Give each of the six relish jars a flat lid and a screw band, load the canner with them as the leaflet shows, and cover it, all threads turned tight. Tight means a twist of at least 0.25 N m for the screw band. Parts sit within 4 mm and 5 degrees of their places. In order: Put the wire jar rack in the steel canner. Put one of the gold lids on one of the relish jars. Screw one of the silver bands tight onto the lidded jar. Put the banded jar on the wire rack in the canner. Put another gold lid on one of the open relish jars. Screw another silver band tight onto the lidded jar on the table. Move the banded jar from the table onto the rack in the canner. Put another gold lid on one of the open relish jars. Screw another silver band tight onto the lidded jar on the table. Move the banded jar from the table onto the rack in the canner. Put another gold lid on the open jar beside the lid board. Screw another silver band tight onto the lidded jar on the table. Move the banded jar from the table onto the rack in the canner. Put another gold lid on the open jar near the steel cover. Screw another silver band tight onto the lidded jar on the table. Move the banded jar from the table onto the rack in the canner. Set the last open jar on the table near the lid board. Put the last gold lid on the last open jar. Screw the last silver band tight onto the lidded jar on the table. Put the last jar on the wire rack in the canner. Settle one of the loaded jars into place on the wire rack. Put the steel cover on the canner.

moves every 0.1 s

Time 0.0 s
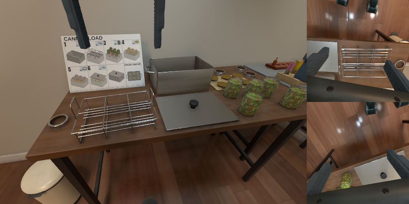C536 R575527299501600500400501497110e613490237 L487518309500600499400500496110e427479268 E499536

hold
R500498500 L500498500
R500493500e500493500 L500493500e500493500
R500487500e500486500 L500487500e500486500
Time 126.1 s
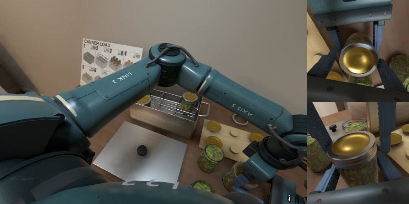C543 R568621287424527559561500579068e620579185 L571612286500600500420500440080e508541324 E533543

L499500500499470500494
L500500500500484500500
L500500500500495500494
L500500500500500500494
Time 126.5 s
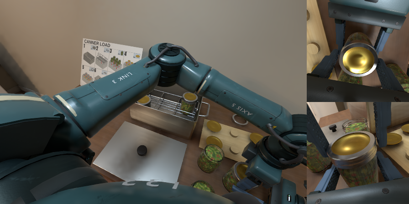C543 R568621287424527559562500579068e620579185 L571612286500600500434499425071e508541324 E533543

hold
L501500500500500500494
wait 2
L500500500501502499500
L501500500501512499500
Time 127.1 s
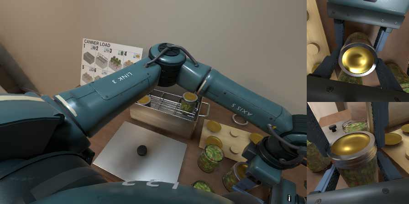C543 R568621287424527559562499579068e620579185 L570612286500600500431500427071e508541324 E533543

L501500501500524500500
L501501501500538500500
L501501500501549500500
L501501500501554500500
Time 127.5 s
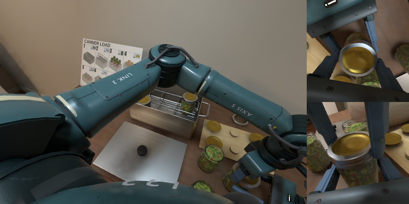C543 R568621287424527559562500579068e620579185 L571612286500600500402500479071e508542324 E533543

L501501500500555500500
L501501500500556500500
L501501500500556500500
L501500500500556500500
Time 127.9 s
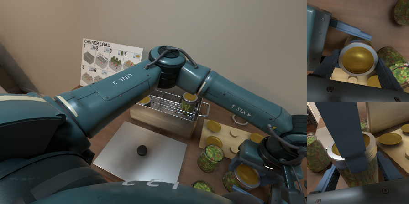C543 R568621287424527559562500579068e620579185 L571612286500600500418500557071e508543324 E533543

L501500500501555500500
L501500500501555500500
L501500500501554500500
L500500500501544500500
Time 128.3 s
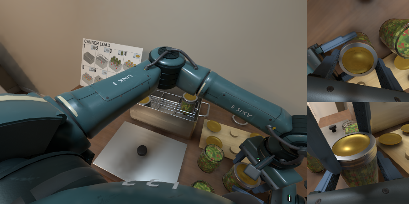C543 R568621287424526560562500579068e620579185 L571612286500600500483500598071e508543324 E533543

L500500500501532500500
L500500499500519500500
L500500499500509500500
hold
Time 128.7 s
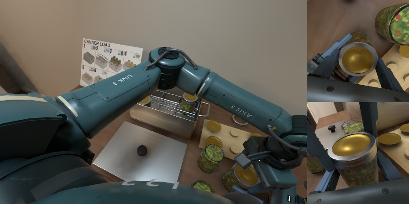C543 R568621287425527560563500578068e619579184 L571612286500600500504500600071e508544324 E533543

hold
R499500500500498500520 L500500500500501500490
hold
R500500500
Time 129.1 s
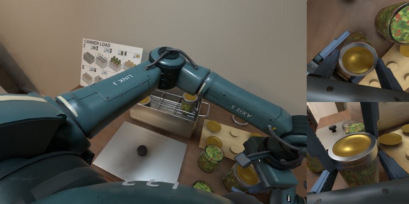C543 R568621287424526560562500579084e619579185 L571612286500600500505500600071e508544324 E533543

hold
hold
hold
L500497500
L500490500
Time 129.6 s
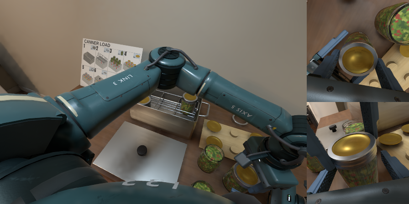C543 R568621287424527559561500579088e619579185 L571612286500600500505500600071e508543324 E533543

L500477500
L500462500
L499450500
L499443501500499500500
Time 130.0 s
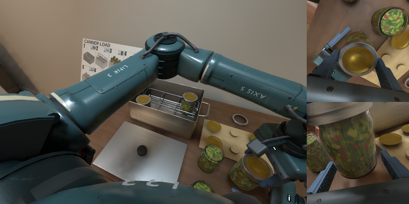C543 R568621287424527559561500579088e619579185 L571595286500600500504500600071e507536324 E533543

L496444506500496500500
L492447514500491500500e487470504
L486460526500484500500e478476511
L480478540500476500500e469488519
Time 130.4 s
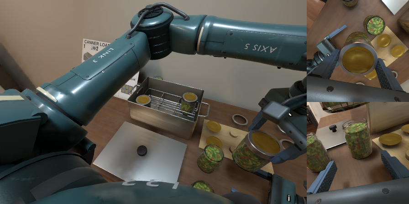C543 R568622287424526559561500579088e619580185 L566576294500600500486500599071e501525327 E533543

L475493549500471500500e462496523
L473498552500469500500e460498522
L473498550500468500500e462499518
L473499550500468500500e463500515
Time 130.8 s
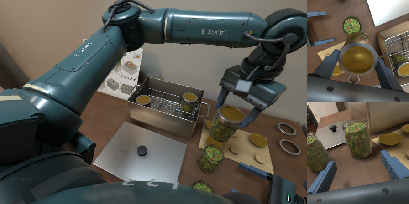C543 R568622287424527559561500579088e619580185 L555575316500600500443500582071e485524336 E533543

L473499551500469500500e465500512
L473498551500469500500
L473498551500469500500
L473498551500469500500
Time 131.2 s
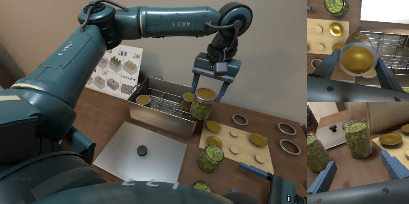C543 R568622287424527559561500579088e619580185 L543575337500600499412501548071e470525340 E533543

L473499551500469500500
L473499550501469500500
L473498550501469500500
L473498550500469500500
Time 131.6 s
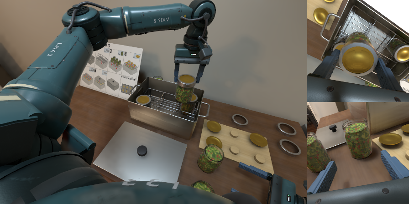C543 R568622287424527559561500579088e619580185 L531575359500600500400500503071e459526342 E533543

L474499549500470500500e488499500
L477499545500472500500
L481497537501477500500
L487498524501485500500
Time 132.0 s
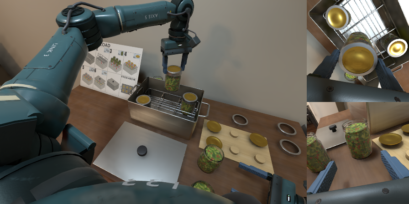C543 R568622287424527559561500579088e619580185 L521575377500600500406500465071e455527341 E533543

L493499513500492500500
L498499504500497500500
hold
hold
